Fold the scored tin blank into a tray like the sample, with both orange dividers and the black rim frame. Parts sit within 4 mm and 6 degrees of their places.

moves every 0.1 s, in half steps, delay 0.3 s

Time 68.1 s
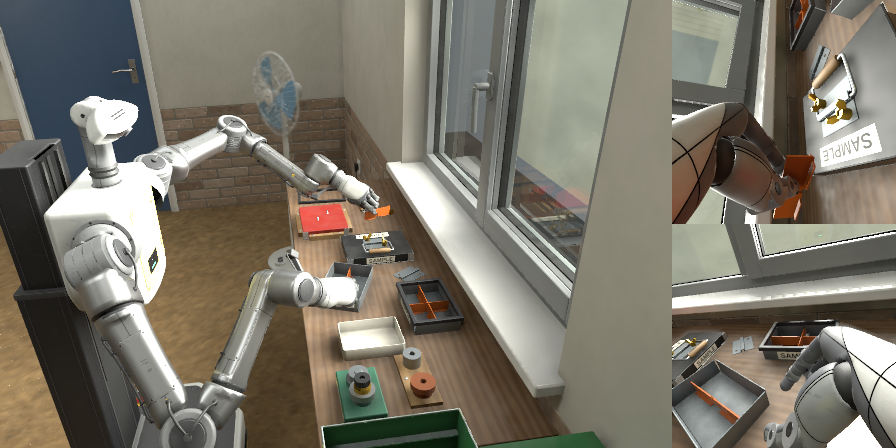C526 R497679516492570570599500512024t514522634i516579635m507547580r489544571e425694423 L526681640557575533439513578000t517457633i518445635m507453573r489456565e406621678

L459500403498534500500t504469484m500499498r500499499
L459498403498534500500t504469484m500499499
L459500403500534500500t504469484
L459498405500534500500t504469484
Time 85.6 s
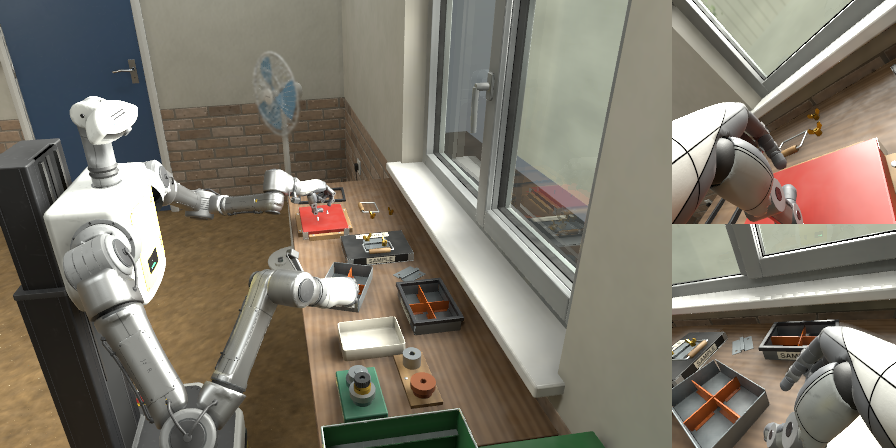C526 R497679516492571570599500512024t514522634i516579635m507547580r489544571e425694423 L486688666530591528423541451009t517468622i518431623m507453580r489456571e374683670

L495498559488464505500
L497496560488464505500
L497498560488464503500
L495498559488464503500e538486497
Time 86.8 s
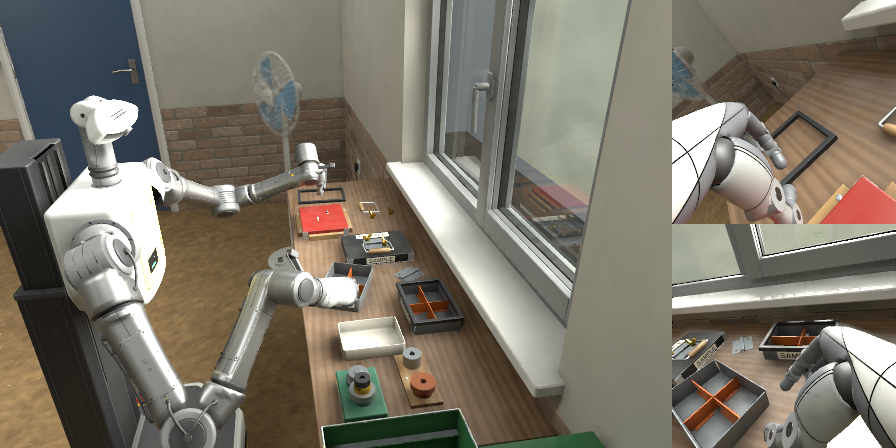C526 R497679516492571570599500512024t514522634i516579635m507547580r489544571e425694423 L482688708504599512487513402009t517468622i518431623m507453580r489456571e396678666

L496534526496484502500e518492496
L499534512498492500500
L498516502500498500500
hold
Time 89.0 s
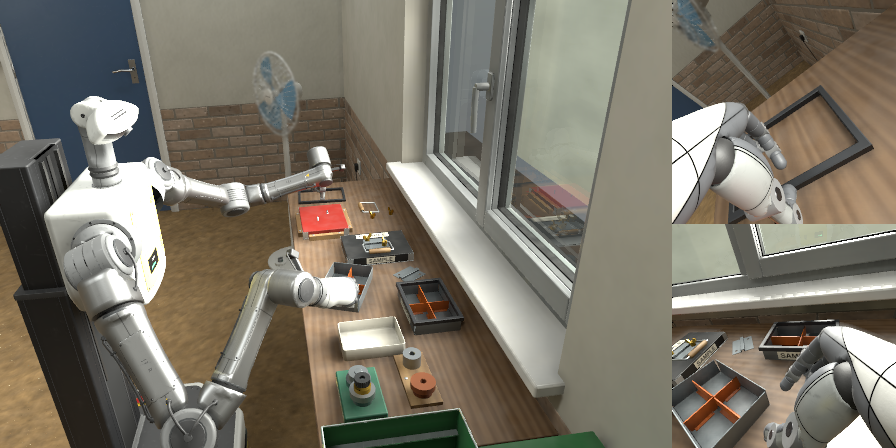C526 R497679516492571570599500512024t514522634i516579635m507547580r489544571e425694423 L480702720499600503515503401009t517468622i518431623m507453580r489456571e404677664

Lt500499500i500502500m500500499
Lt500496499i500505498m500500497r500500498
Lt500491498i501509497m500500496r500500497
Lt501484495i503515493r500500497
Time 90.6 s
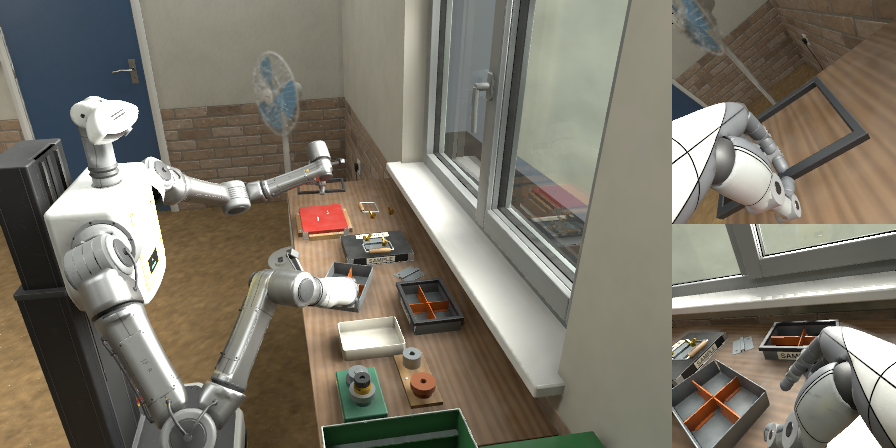C526 R497679516492571570599500512024t514522634i516579635m507547580r489544571e425694423 L480694720500600504515504401000t518460621i519439622m507452569r489455561e405674664

Lt502479490
L500492496t502479490
L499470492500502500500t502479490
L499448484500506500500t502479490
L500450456500516500500t502479490
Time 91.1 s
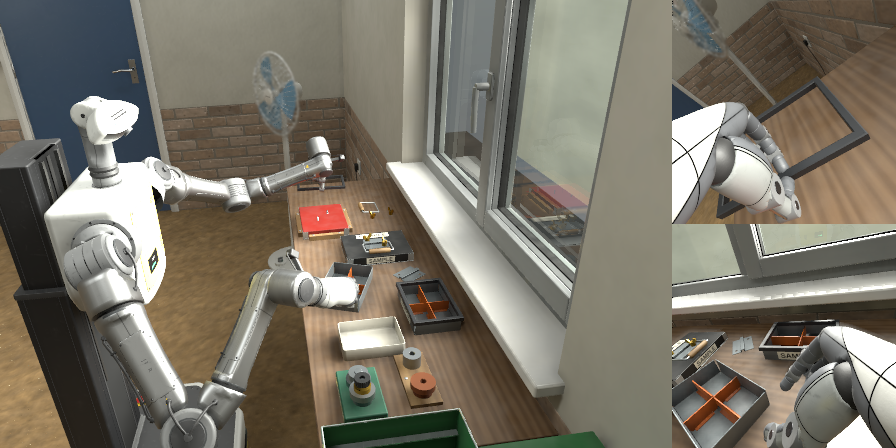C526 R497679516492571570599500512024t514522634i516579635m507547580r489544571e425694423 L480692720500600504515504401000t518460621i519439622m507451568r488453560e405672666

L502466428500528500500t502479490
L500484412500536500500t502479490
L500494408500538500500t502479490e474528496
L502498405500540500500t502479490e476526496
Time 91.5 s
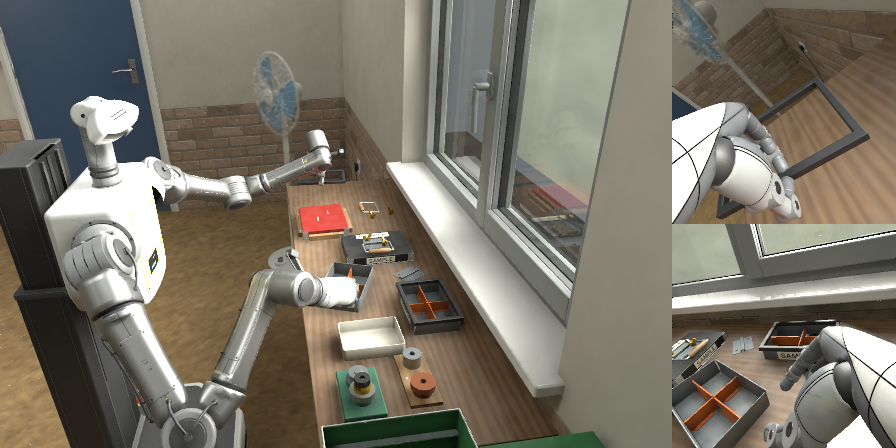C526 R497679516492571570599500512024t514522634i516579635m507547580r489544571e425694423 L480684716500600504509504400000t518460621i519439622m507451568r488453560e405671666

L502498405500540500500t502479490e483524491
L501500403498540500500t502479490e487524489
L501500403498538502500t502479490
L501498401498538502500t502479490
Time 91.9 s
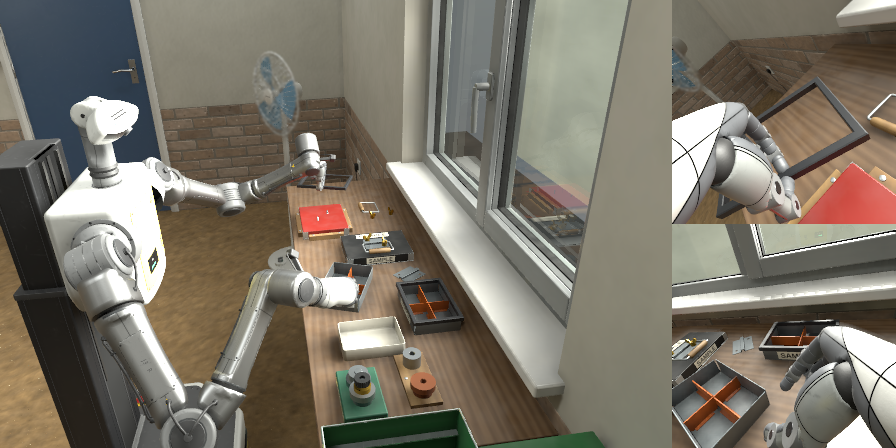C526 R497679516492570570599500512024t514522634i516579635m507547580r489544571e425694423 L481682697501600504481505402000t518460621i519439622m507451568r488453560e399677665

L501498400498540500500t502479490
L503500397498540500500t502479490
L503500393498540500500t502479490e507514483
L504498391498540500500t502479490e511512483
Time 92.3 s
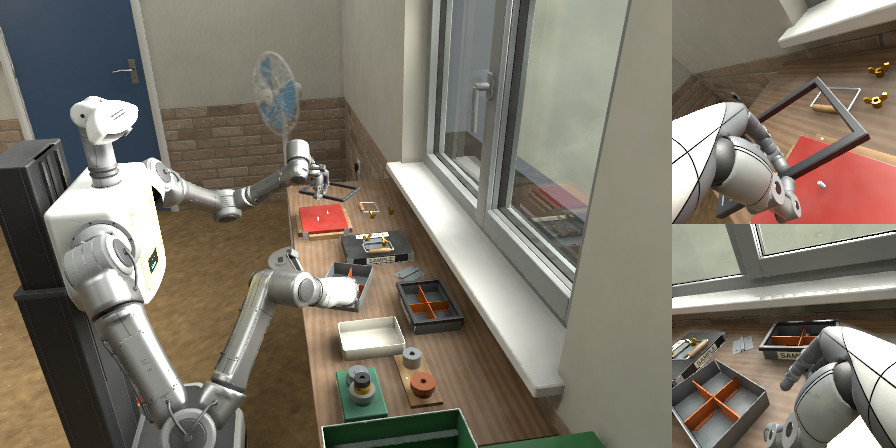C526 R497679516492571570599500512024t514522634i516579635m507547580r489544571e425694423 L482682676502600504454504411000t518460621i519439622m507451568r488453560e397682663

L504498389498540500500t502479490e516514480
L504498387498538500500t502479490e519500490
L504498385498538500500t502479490e515474515
L504498385498538498500t502479490e519454528
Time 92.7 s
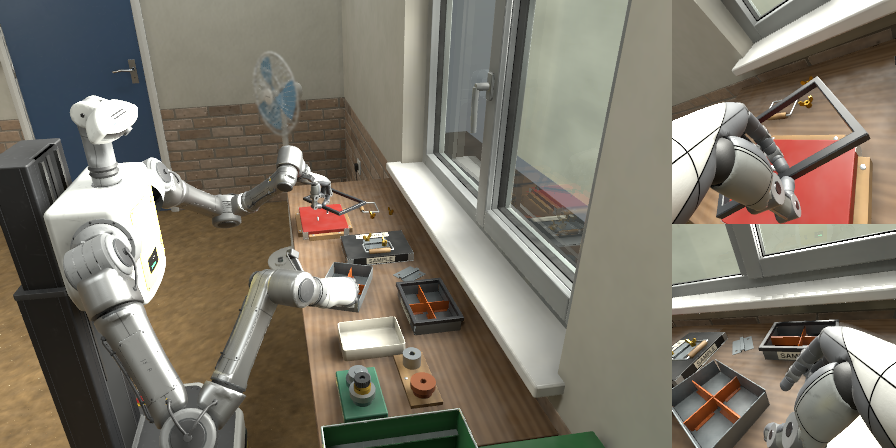C526 R497679516492570570599500512024t514522634i516579635m507547580r489544571e425694423 L483682654503600503430504428000t518460621i519439622m507451568r488453560e398686659

L504500387498536500500t502479490e527460516
L504500387498536500500t502479490e539484488
L504498385498536500500t502479490e546502470
L504498385496534500500t502479490e549508460
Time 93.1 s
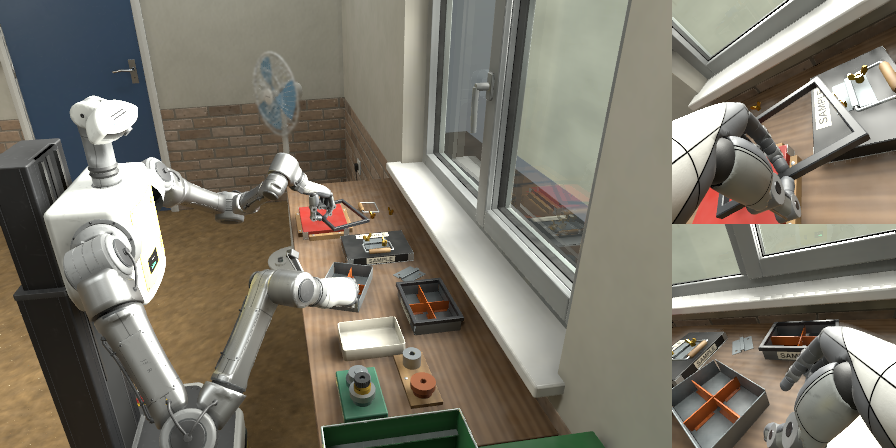C526 R497679516492570570599500512024t514522634i516579635m507547580r489544571e425694423 L484682629504600503413505451000t518460621i519439622m507451568r488453560e402681661

L506498387496534500500t502479490
L506498387498534500500t502479490
L504498387498534498500t502479490
L504500387498534498500t502479490
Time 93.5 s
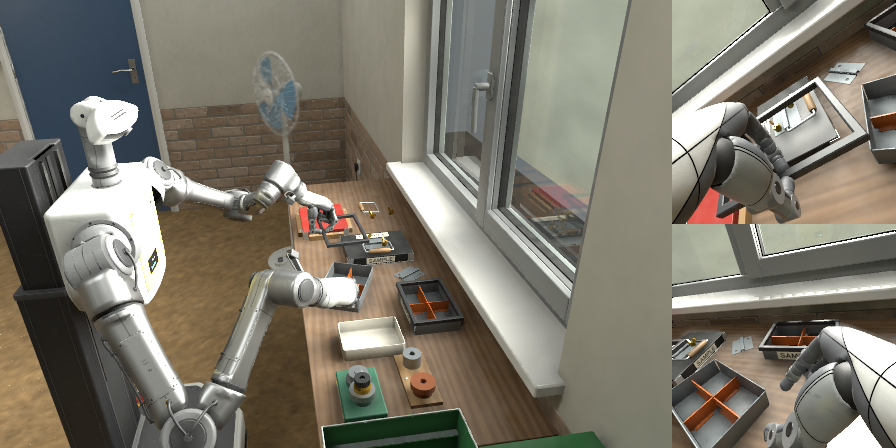C526 R497679516492570570599500512024t514522634i516579635m507547580r489544571e425694423 L485683608504600502404504472000t518460621i519439622m507451568r488453560e411680656

L504502391498534500500t502479490
L503512403498530500500t502479490
L503526419498526500500t502479490
L502540450498516498500t502479490
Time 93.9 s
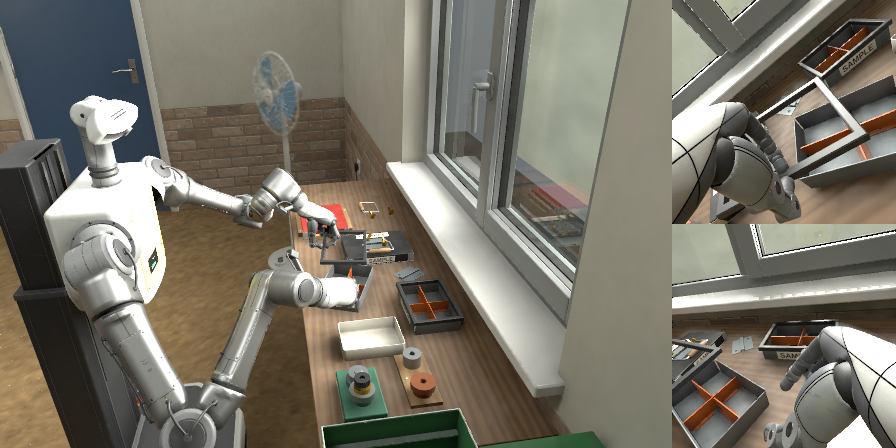C526 R497679516492570570599500512024t514522634i516579635m507547580r489544571e425694423 L487683581504600500400504499000t518460621i519439622m507451568r488453560e422681645

L498546480t502479490
L498532498t502479490
Lt502479490
Lt501479490
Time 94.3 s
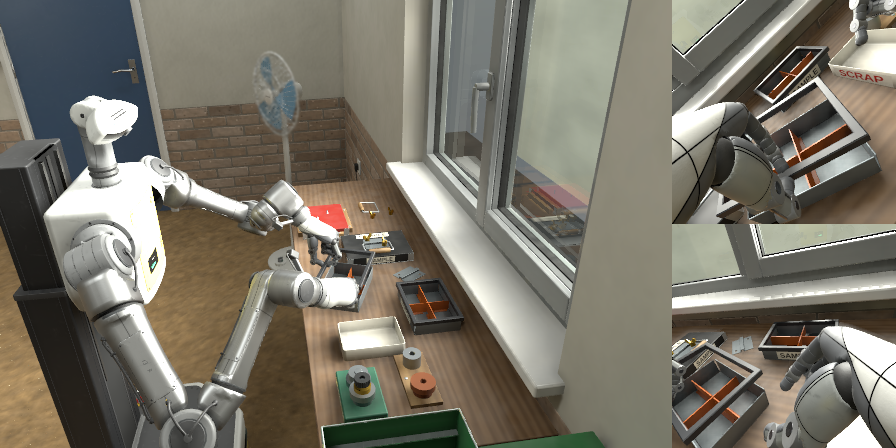C526 R497679515492570570599500512024t514522634i516579635m507547580r489544571e425694423 L488688564504600500402504518000t518460621i519439622m507451568r488453560e427683637

Lt501479490
Lt501479490
Lt501479490
L498500502t501479490
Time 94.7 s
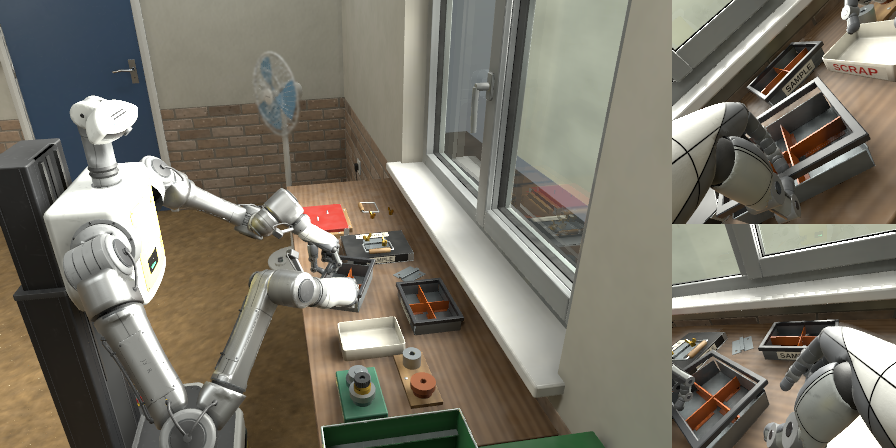C526 R497679515492570570599500512024t514522634i516579635m507547580r489544571e425694423 L488692563504600499402504518000t518460621i519439622m507451568r488453560e425686637

Lt501479490
Lt501479490
Lt501479490
Lt501479490
Lt501479490
L496500502t501479490
L494506503t501479490
L494510503500502500500t501479490
L496512500t501479490
L498512500t501479490
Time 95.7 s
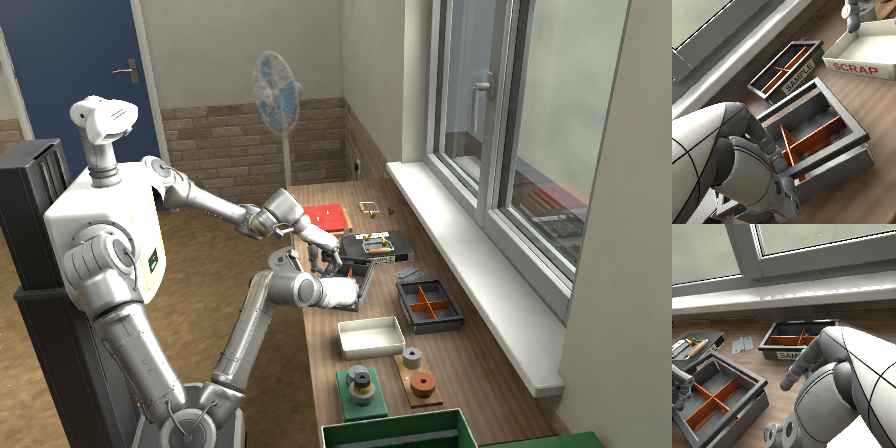C526 R497679515492570571599500512024t514522634i516579635m507547580r489544571e425694423 L488693564504600499402504518000t518460621i519439622m507451568r488453560e424686638

L498510500t501479490
L498510502t501479490
L498510500t501479490
L500508500t501479490e498500504
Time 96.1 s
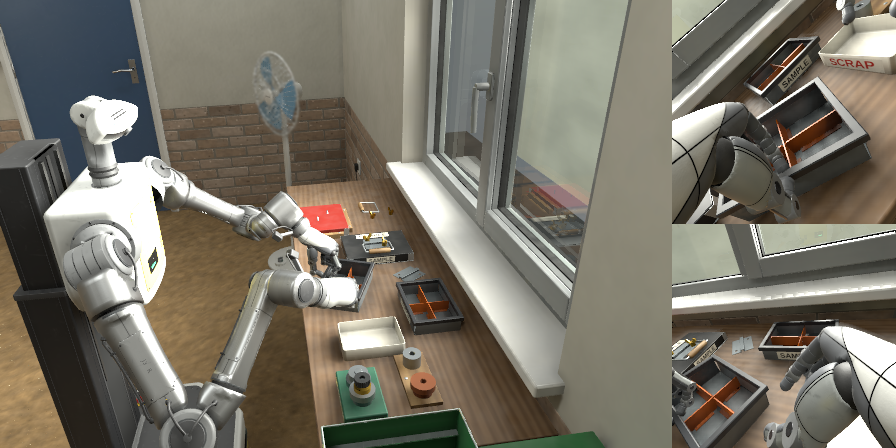C526 R497679516492570571599500512024t514522634i516579635m507547580r489544571e425694423 L487696564504600499402504519000t518460621i519439622m507451568r488453560e422687638

Lt501479490
Lt501479490
Lt501479491
Lt501479490
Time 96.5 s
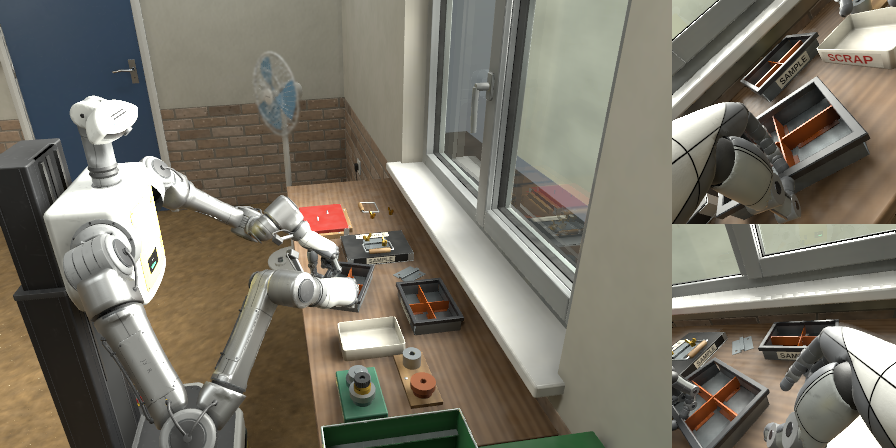C526 R497679516492570571599500512024t514522634i516579635m507547580r489544571e425694423 L487698564504600499402504519000t518460621i519439622m507451568r488453560e421688638

Lt500489496i502511495
L498498500t500500499i500501500
Lt500501500i500499500
hold
L498496500t500501500i500499500
L498494502i500499500
L498488500t499505500i499495500m500500501
L498482500t498509500i498489500m500501505r500502505
L498470500t498512501i498488501m500501506r500501505
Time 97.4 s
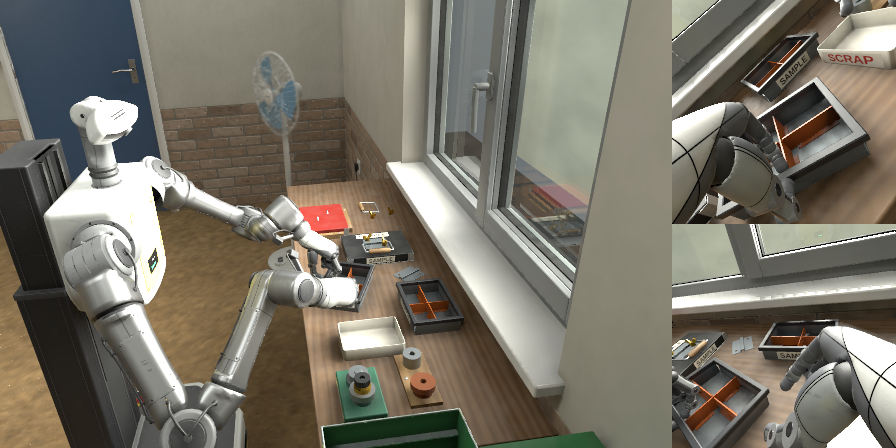C526 R497679516492570571599500512024t514522634i516579635m507547580r489544571e425694423 L487698564504600499402504519001t518462622i519438623m507451568r488453560e422688639

L498454500t498512501i498488501m500500506r500501506
L498436500t498512501i499489501m500500506r501501506
L498420500i499492501m500501506
L500410500t499505501r501502504e549434506
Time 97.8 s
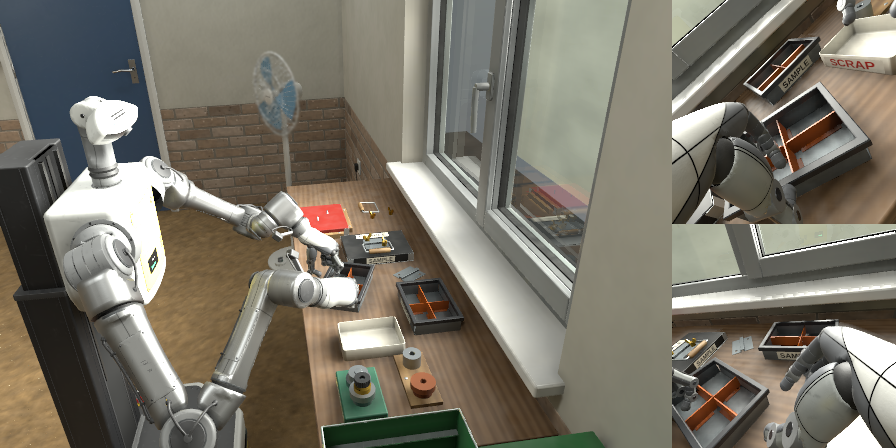C526 R497679516492570571599500512024t514522634i516579635m507547580r489544571e425694423 L487694564504600499402504519014t516470622i518428623m507452572r488455564e423686638

L500406500m500501503r500501502e553398527
L498412502i500499500e544382542
L496426502e531396533
L498450502e518438517
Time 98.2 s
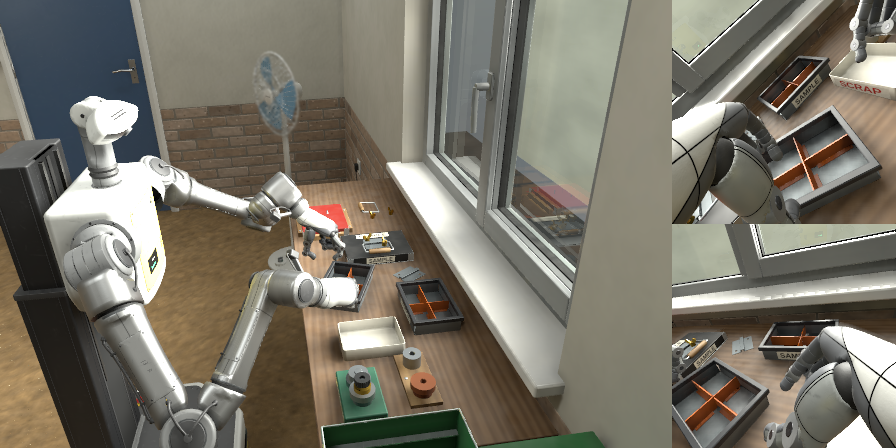C526 R497679515492570571599500512024t514522634i516579635m507547580r489544571e425694423 L487678564504600499402504519030t514481623i516417624m507453579r489456570e432677638

L498476500
hold
hold
hold
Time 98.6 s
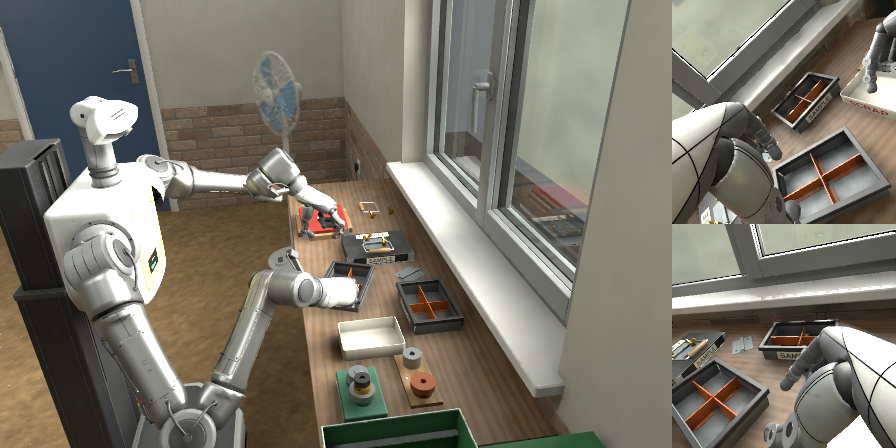C526 R497679516492570571599500512024t514522634i516579635m507547580r489544571e425694423 L487663564504600499402504519031t514482623i516416624m507453580r489456571e439656644

hold
hold
hold
hold
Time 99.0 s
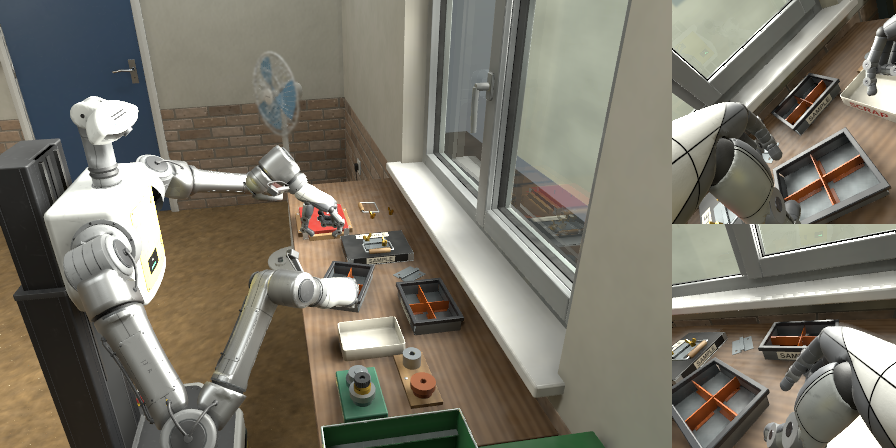C526 R497679516492570571599500512024t514522634i516579635m507547580r489544571e425694423 L487662564504600499402504519031t514482623i516416624m507453580r489456571e439656644

hold
hold
hold
hold
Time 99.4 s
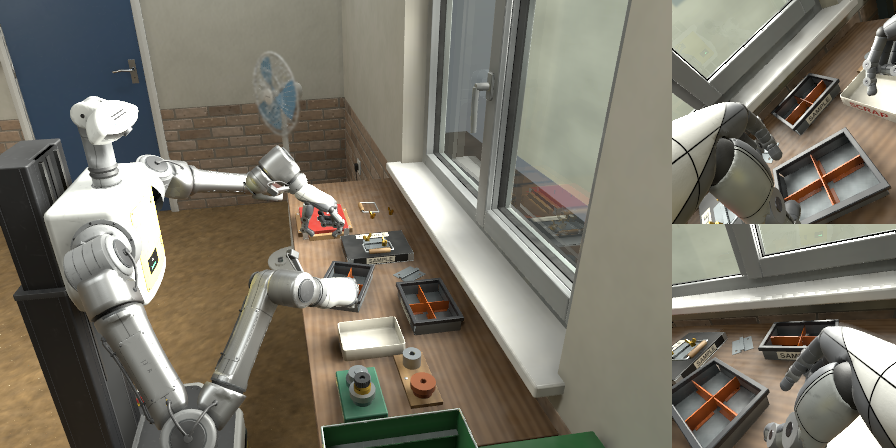C526 R497679516492570571599500512024t514522634i516579635m507547580r489544571e425694423 L487662564504600499402504519031t514482623i516416624m507453580r489456571e439656644

done
